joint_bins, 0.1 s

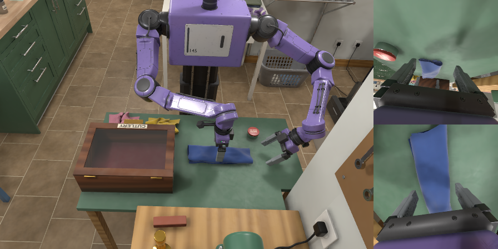R joints 58 5 107 79 -84 -118 17, 475 54 54, 0 0 -100, -100 0 0, 94. L joints 42 65 122 92 -47 -78 -58, 489 261 52, 0 -64 -76, 100 -1 0, 94. Torso joints 833. Base. Camera 1150 -117 931, -68 3 -73, 0 100 4

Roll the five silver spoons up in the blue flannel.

127 127 127 125 125 131 125 254 128 128 128 128 128 128 128 255 128 128 128 128
